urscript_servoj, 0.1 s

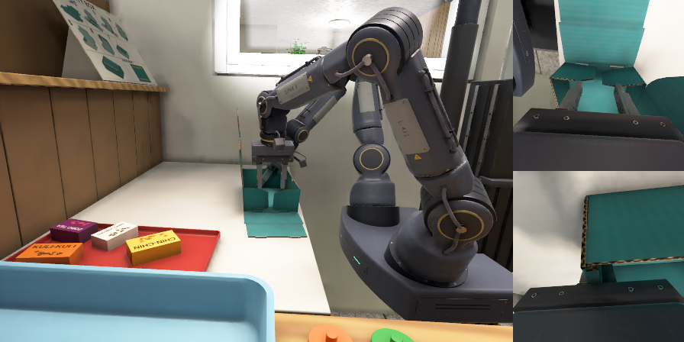R joints 23 6 11 132 -58 12 33, 418 -284 22, 53 1 -85, -4 100 -1, 9. L joints -21 37 25 93 -25 64 -33, 397 -63 86, -2 -15 -99, 100 1 -2, 53. Torso joints 399. Base. Camera 461 726 323, -3 -97 -25, -100 2 3
servoj([0.3983, 0.1036, 0.1935, 2.2991, -1.0074, 0.2124, 0.5825]) # right
rq_move(234) # right
servoj([-0.3721, 0.6456, 0.4426, 1.6213, -0.4329, 1.1196, -0.5704]) # left
rq_move(132) # left
set_torso([0.399])
set_base([0.000, 0.000, 0.0000])

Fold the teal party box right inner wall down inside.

servoj([0.3939, 0.0935, 0.1494, 2.3089, -1.1060, 0.1549, 0.6594]) # right
rq_move(245) # right
servoj([-0.3817, 0.6245, 0.4544, 1.5680, -0.4088, 1.1933, -0.5789]) # left
set_base([0.000, 0.000, 0.0001])
